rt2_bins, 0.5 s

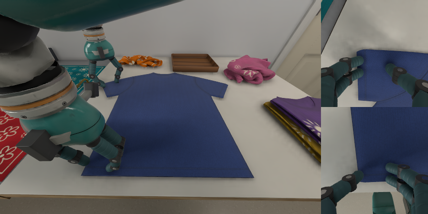R 290 123 823, 0 0 -100, 1 -100 0, 37, tips 0 -27 145, 12 26 147, -12 26 147. L 602 204 819, 1 2 -100, 50 -86 -1, 36, tips 0 27 146, 12 -26 146, -12 -26 146. Base. Head 0 42. Camera 192 0 1049, 74 0 -67, 0 -100 0

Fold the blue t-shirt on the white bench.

0 128 128 126 128 128 128 182 128 128 128 128 128 128 128 128 128 128 128 126 128 128 128 178 128 128 128 128 127 128 128 127 128 128 128 128 128 128
